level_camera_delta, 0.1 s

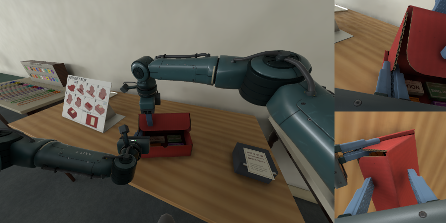R -71 276 395, -1 98 18, -5 -18 98, 60. L -123 351 383, -2 25 97, 100 2 2, 2. Base. Camera 1246, 0 53 85, 100 0 0

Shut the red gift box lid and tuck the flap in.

R501498495474500498503 L501500499501501500498 B500500500
